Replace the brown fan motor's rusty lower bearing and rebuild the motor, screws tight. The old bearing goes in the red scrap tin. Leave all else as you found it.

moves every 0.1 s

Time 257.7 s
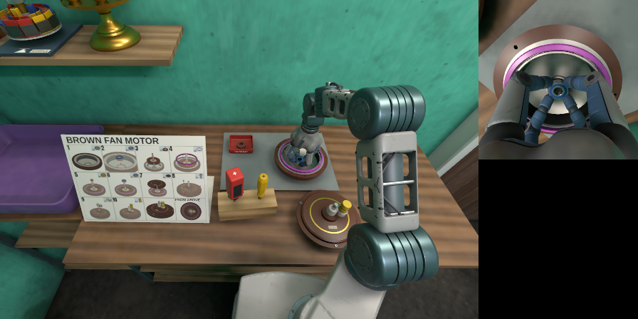C551 R559676394500600500481500598034t500473657i527500657m500526657r474500657e566570334 E509551

hold
hold
Rt500509497i484500493m501484493r516500493
Rt500503499i494500498m500494498r505500498
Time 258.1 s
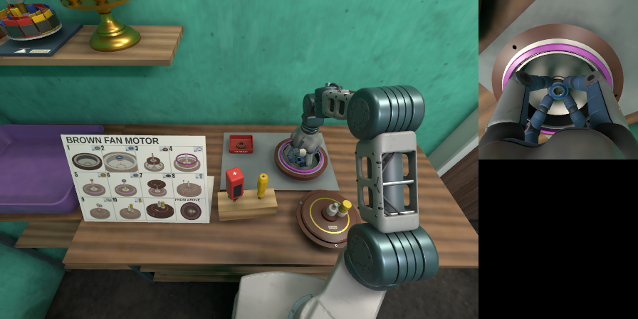C551 R559676394500600500481500598034t500473657i527500657m500526657r474500657e566570334 E509551

Rt500499500i501500500m500501500r499500500
Rt500497500i503500500m500503500r497500500
hold
hold
hold
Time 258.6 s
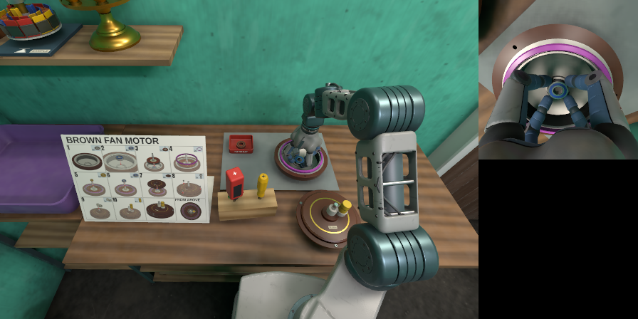C551 R559676394500600500481500598040t500470657i530500657m500529657r471500657e566570334 E509551

R500496500i501500500m500502500r498500500
R500492500
R500490500t500499500
R500492500
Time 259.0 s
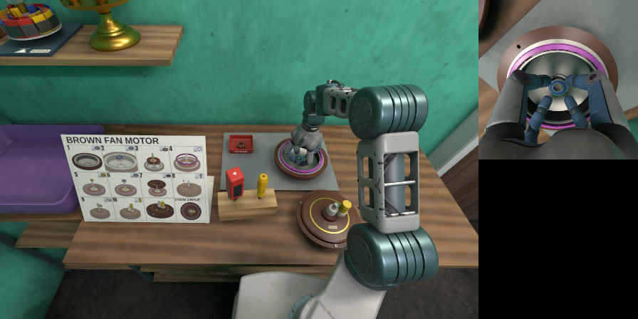C551 R559673394500600500481500598042t500470657i531500658m500531658r469500657e566569333 E509551

R500495500
hold
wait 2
Rt500511500i488500500m500488500r512500500
hold
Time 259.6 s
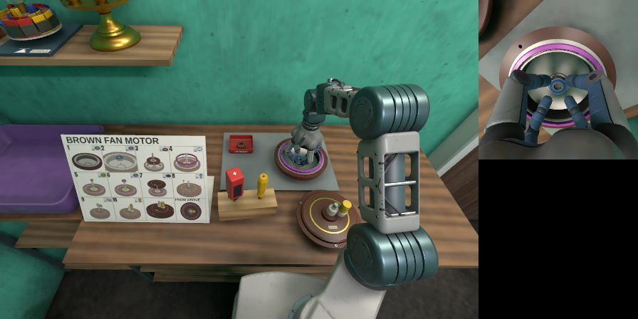C551 R559672394500600500481500598040t500471657i529500658m500529658r470500658e566569333 E509551

Rt500511500i488500500m500488500r512500500
Rt500503498i493500497m500493497r507500497
Rt500517491i474500485m500474485r526500485
Rt500504501i497500500m500496500r504500500
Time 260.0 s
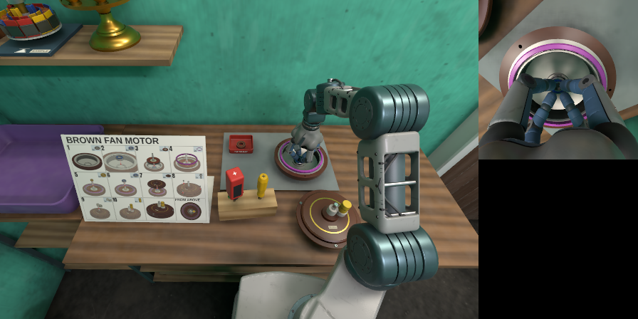C551 R559672394500600500481500598012t500483655i514500655m500514655r486500655e566569333 E509551

Rt500499503i501500503m500501503r499500503
Rt500497504
Rt500510494i484500491m500484491r515500491
Rt500525483i464500473m500464473r536500473
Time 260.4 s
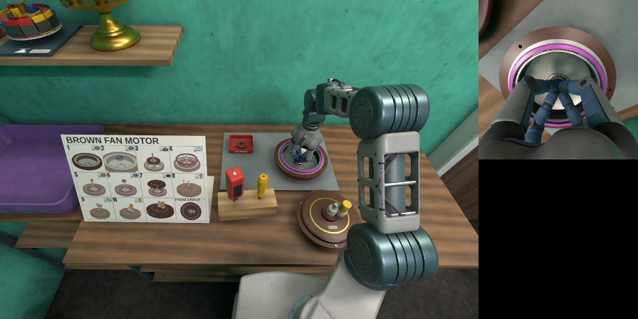C551 R559672394500600500481500598008t500486656i512500656m500513656r487500656e566569333 E509551

Rt500499501i503500501m500502501r498500501
Ri506500503m500505503
Rr494500503
Rm500503501
